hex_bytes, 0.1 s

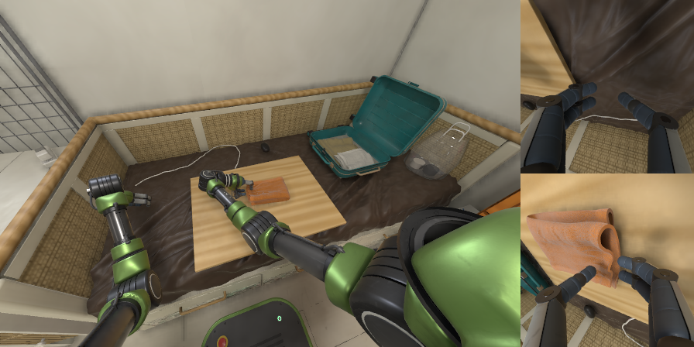R -68 719 569, 43 86 28, -86 48 -16, 31, tips 0 -24 145, 12 23 146, -12 23 146. L -524 653 441, 18 90 40, -97 22 -8, 30, tips 0 24 145, 12 -23 146, -12 -23 146. Base. Head -18 46. Camera 793, 0 72 69, 100 0 0

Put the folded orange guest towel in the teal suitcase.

80480479E7727F280DC25800800800800800800800800800800800800800800800C2C800800800800800800800800800800800800800800
